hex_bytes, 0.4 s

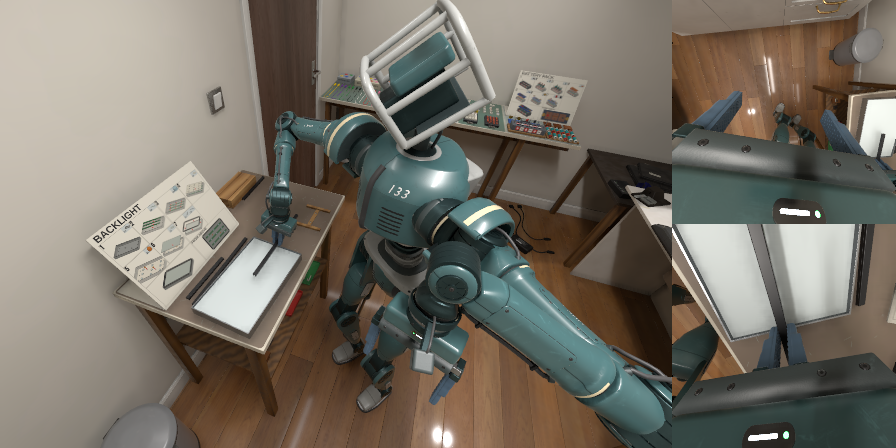R -164 807 745, -12 99 5, -93 -13 35, 11. L 132 498 191, -14 97 -20, -79 1 61, 110. Base. Camera 884, 4 69 72, 100 -5 0

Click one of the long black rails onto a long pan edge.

C7B51779A759805855FF0800800800800800800000800800800
